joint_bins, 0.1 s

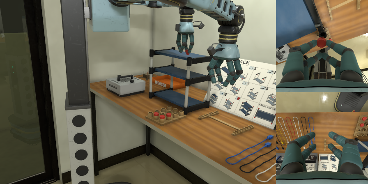R joints 89 81 -104 114 83 -76 -77, 403 -361 1060, 0 0 -100, -37 93 0, 32, tips 19 -24 131, 19 24 131, -19 24 131, -19 -24 131. L joints 87 19 -93 102 -93 86 -9, 406 -2 1114, 0 -1 -100, -3 -100 1, 18, tips 19 16 130, 19 -18 131, -19 -5 126, -19 5 126. Torso joints 879. Base. Camera -92 -1131 1297, 22 92 -31, 97 -23 1

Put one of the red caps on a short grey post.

128 128 128 128 128 128 128 73 128 128 128 128 128 128 128 128 128 128 128 128 128 128 128 128 128 128 128 7 128 129 129 128 129 128 128 128 129 128 128 129 128 128 128 128
